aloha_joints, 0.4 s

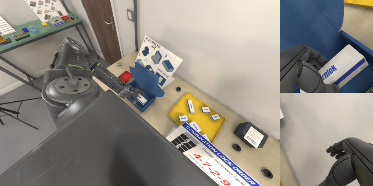R joints 36 72 -20 117 80 -55 5, 521 -280 1305, 29 18 -94, 81 47 34, 81, tips 13 -10 103, 18 89 104, 3 90 105, -11 90 102, -24 88 86. L joints 63 72 -123 123 -9 -47 101, 347 277 959, 0 0 -100, -100 10 0, 35, tips 13 -16 105, 17 -63 106, 3 -64 105, -11 -63 102, -23 -62 91. Torso joints 945. Base. Head 42 60. Camera 103 45 1598, 37 33 -87, 67 -75 0
[1.099, 1.254, -2.149, 2.151, -0.150, -0.814, 1.759, 0.44, 0.013, -0.016, 0.105, 0.017, -0.063, 0.106, 0.003, -0.064, 0.105, -0.011, -0.063, 0.102, -0.023, -0.062, 0.091, 0.629, 1.249, -0.358, 2.041, 1.388, -0.954, 0.088, 1.00, 0.013, -0.010, 0.103, 0.018, 0.089, 0.104, 0.003, 0.090, 0.105, -0.011, 0.090, 0.102, -0.024, 0.088, 0.086, 0.945, 0.000, 0.000, 0.000, 0.730, 1.047]

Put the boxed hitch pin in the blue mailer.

[0.949, 1.129, -2.109, 1.961, -0.283, -0.780, 1.906, 0.25, 0.013, -0.034, 0.101, 0.018, -0.052, 0.103, 0.003, -0.061, 0.104, -0.010, -0.061, 0.101, -0.023, -0.061, 0.091, 0.626, 1.252, -0.356, 2.043, 1.389, -0.952, 0.088, 1.00, 0.013, -0.010, 0.103, 0.018, 0.089, 0.104, 0.003, 0.089, 0.105, -0.011, 0.090, 0.102, -0.024, 0.088, 0.086, 0.945, 0.000, 0.000, 0.000, 0.728, 1.047]
